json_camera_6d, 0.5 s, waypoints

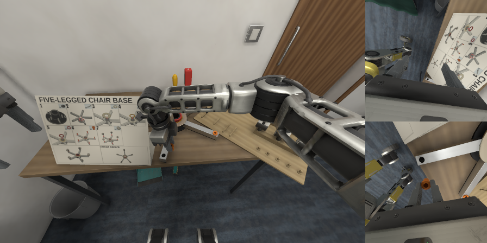R -47 92 471, 17 71 69, 17 -71 69, 22. L -359 48 265, 0 69 72, -12 -72 69, 84. Base. Head 0 46. Camera 527, 0 -69 -72
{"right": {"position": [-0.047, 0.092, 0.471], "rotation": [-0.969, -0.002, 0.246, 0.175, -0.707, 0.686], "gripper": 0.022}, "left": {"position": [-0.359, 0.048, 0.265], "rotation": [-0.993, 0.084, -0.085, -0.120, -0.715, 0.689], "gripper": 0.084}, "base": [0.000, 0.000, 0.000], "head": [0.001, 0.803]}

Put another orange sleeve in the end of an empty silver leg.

{"right": {"position": [-0.085, 0.119, 0.508], "rotation": [-0.977, 0.204, 0.060, -0.107, -0.716, 0.690], "gripper": 0.000}, "left": {"position": [-0.359, 0.048, 0.265], "rotation": [-0.993, 0.085, -0.084, -0.120, -0.715, 0.689], "gripper": 0.084}, "base": [0.000, 0.000, 0.000], "head": [0.001, 0.803]}
